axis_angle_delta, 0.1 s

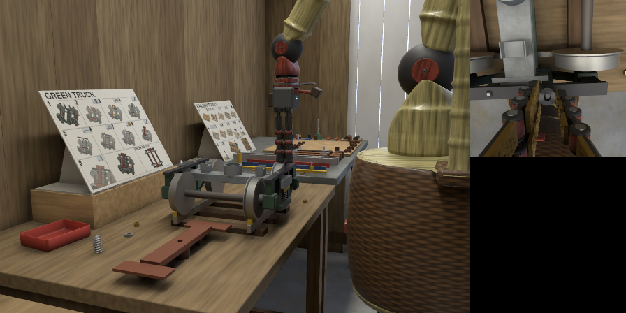R 371 -44 179, 0 0 -100, 0 -100 0, 19. Base. Camera 62 1103 364, 37 -92 -16, -93 -37 -1

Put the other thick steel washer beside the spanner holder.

position: 0.0 0.0 1.1; rotation: 0.92 0.37 -0.12 0.1; gripper: 0.9
base: 0.0 0.0 0.0
